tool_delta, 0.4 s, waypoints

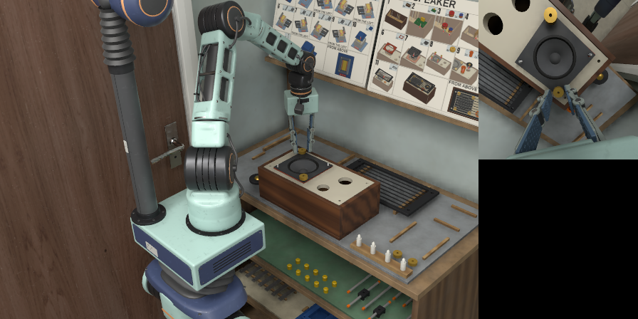R 128 936 1649, 0 100 0, -99 0 -10, 32. Base. Camera 1090, -4 51 86, 100 7 0

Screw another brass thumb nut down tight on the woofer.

R505499479500500500499 B500500500
